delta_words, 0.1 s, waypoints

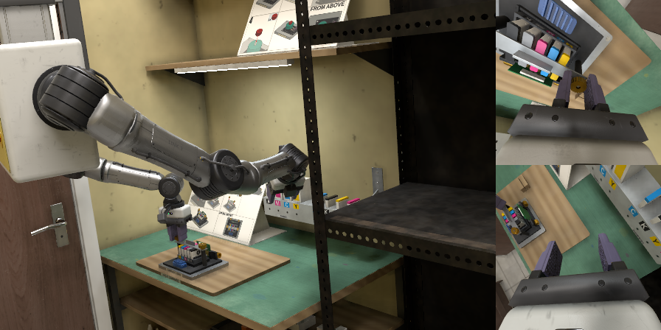R 58 432 1670, -19 71 68, 96 0 28, 62. L -291 573 1803, 0 100 0, -90 0 44, 24. Base. Camera 678, -2 20 98, 99 10 0

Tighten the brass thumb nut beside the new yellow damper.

R down 1 cw 1 L up 2 away 1 cw 15 close 10 B500500499
